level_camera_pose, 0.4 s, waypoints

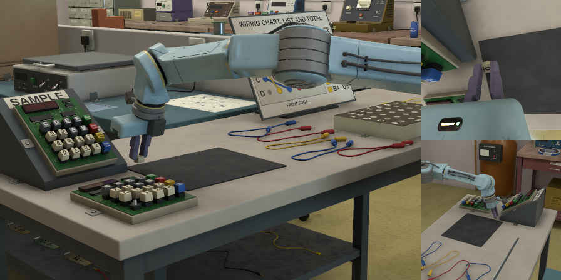R -154 357 1448, -22 95 23, 74 1 67, 15. Camera 1259, 0 23 97, 100 2 0
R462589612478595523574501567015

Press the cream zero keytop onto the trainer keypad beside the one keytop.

R462584588470595509533501594000
